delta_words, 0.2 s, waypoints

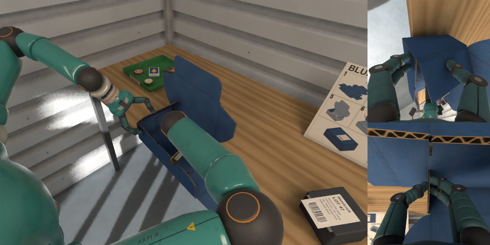R 59 581 494, 34 89 31, -69 1 73, 0, tips 0 -8 145, 12 7 146, -12 5 145. L -139 530 624, 58 80 15, 58 -53 61, 71, tips 0 45 145, 12 -44 147, -12 -43 146. Base. Camera 1424, 0 65 76, 100 0 0

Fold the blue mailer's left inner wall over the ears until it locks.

R down 10 near 1 tipnear 1t500522488i500483491m500484492 L right 6 down 5 near 6 tipnear 1 cw 7 tipleft 6 close 10t500492500i500505500m500504500 B500500500
